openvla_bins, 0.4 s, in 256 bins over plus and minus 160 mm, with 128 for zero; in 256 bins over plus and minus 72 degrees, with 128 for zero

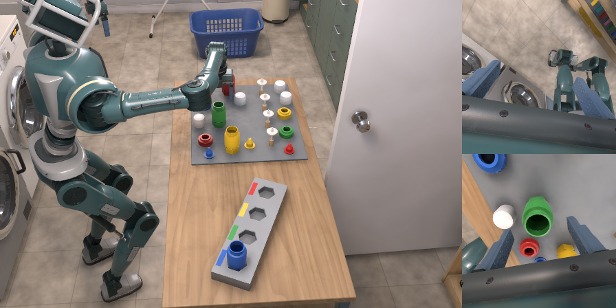R -47 -218 1827, 1 74 67, 100 -2 0, 81. L -542 -530 1960, 1 73 68, 55 57 -62, 110. Base. Camera 2017, 0 -73 -68

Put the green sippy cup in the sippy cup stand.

127 155 151 128 128 128 188 128 128 128 128 128 128 255 128 128 128
